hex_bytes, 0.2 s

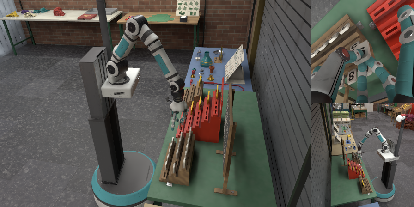R 111 948 1288, 7 100 -2, 97 -7 -23, 5, tips 0 -10 146, 89 -29 145, 7 9 146, -6 8 146, -90 -29 145. Base. Camera 1144, -2 54 84, 100 5 0

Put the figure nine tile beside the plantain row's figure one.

A4F7CC8AD816802805FFF800800800800800800800800800800800800800800800800800800
